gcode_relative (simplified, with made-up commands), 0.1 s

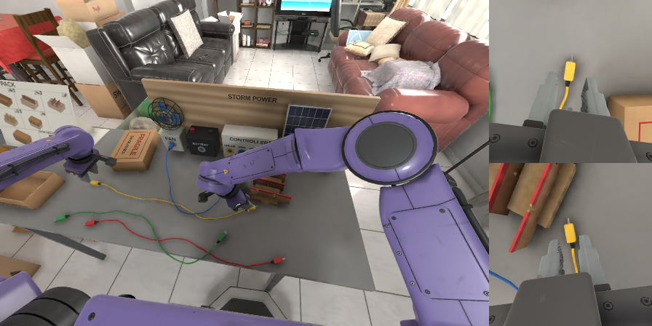R 423 34 69, 19 -38 -91, -89 -45 0, 23. L 471 643 69, 3 42 -91, 100 -6 0, 32. Base. Camera 127 9 616, 65 7 -76, 11 -99 0

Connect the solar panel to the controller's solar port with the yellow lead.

T1 G91 G1 X0.8 Y-2.3 Z-9.1
T2 G91 G1 X0.4 Y1.7 Z-9.7 A0.2 B0.0 C0.3 S31.5
